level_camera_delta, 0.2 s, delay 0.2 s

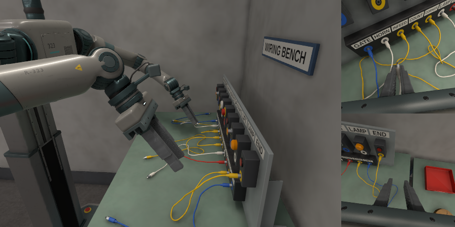R 5 286 406, 57 82 -6, -11 0 -99, 35. L 126 519 1109, 51 81 -29, -48 0 -88, 12. Base. Camera 607, -1 38 92, 100 3 0

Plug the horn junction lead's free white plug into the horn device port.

R500500500 L505408450500478500488 B500500500
